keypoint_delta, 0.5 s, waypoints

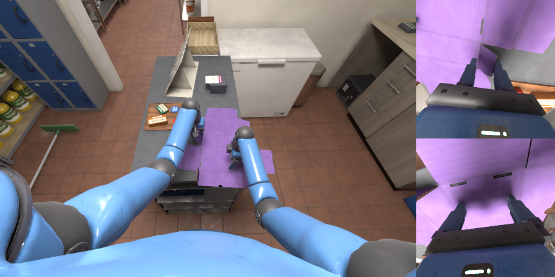R 125 821 420, -13 99 1, -6 0 -100, 93. L -57 767 536, 7 100 4, -100 7 6, 40. Base. Camera 837, 0 83 55, 100 0 0

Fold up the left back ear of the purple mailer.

R501513499498500505496500496 L577516489509499515500498515 B500500499
